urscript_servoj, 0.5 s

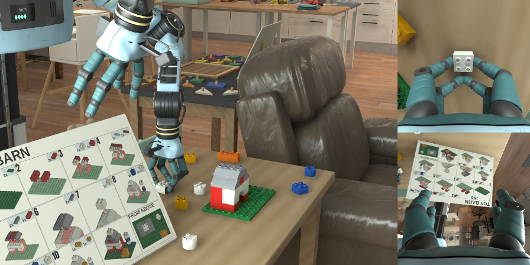R joints 106 24 -116 51 120 -107 108, 531 -235 381, -39 -4 -92, 10 -99 0, 112, tips 19 -66 131, 19 66 131, -19 66 131, -19 -66 131. L joints 36 52 -83 102 47 -64 54, 344 220 17, 0 0 -100, -100 8 0, 24, tips 19 20 130, 19 -21 130, -19 -5 125, -19 5 125. Torso joints 793. Base. Camera 1178 -987 626, -50 81 -30, 85 52 1
servoj([1.8495, 0.4159, -2.0196, 0.8978, 2.1025, -1.8597, 1.8827]) # right
rq_move(0) # right
set_thumb([0.019, -0.066, 0.131]) # right
set_index([0.019, 0.066, 0.131]) # right
set_middle([-0.019, 0.066, 0.131]) # right
set_ring([-0.019, -0.066, 0.131]) # right
servoj([0.6254, 0.9014, -1.4428, 1.7832, 0.8242, -1.1215, 0.9456]) # left
rq_move(199) # left
set_thumb([0.019, 0.020, 0.130]) # left
set_index([0.019, -0.021, 0.130]) # left
set_middle([-0.019, -0.005, 0.125]) # left
set_ring([-0.019, 0.005, 0.125]) # left
set_torso([0.793])
set_base([0.000, 0.000, 0.0000])

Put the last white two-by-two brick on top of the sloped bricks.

servoj([1.8501, 0.4137, -2.0193, 0.8932, 2.1029, -1.8626, 1.8808]) # right
servoj([0.7607, 0.9688, -1.3755, 1.9057, 0.9735, -1.2769, 0.9521]) # left
rq_move(233) # left
set_thumb([0.019, -0.003, 0.120]) # left
set_index([0.019, 0.016, 0.111]) # left
set_middle([-0.019, 0.014, 0.114]) # left
set_ring([-0.019, -0.014, 0.113]) # left
set_torso([0.792])
